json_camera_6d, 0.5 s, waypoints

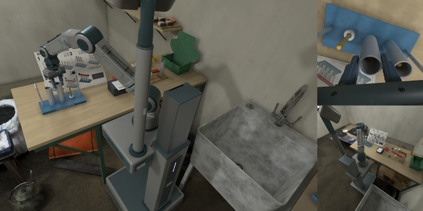R -628 -129 1148, -12 76 64, -52 50 -69, 38. Base. Camera 866, 11 -76 -65
{"arm": {"position": [-0.628, -0.129, 1.148], "rotation": [0.847, 0.417, -0.331, -0.518, 0.504, -0.691], "gripper": 0.038}, "base": [0.000, 0.000, 0.000]}

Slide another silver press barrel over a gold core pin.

{"arm": {"position": [-0.629, -0.117, 1.157], "rotation": [0.847, 0.417, -0.331, -0.518, 0.504, -0.691], "gripper": 0.027}, "base": [0.000, 0.000, 0.000]}
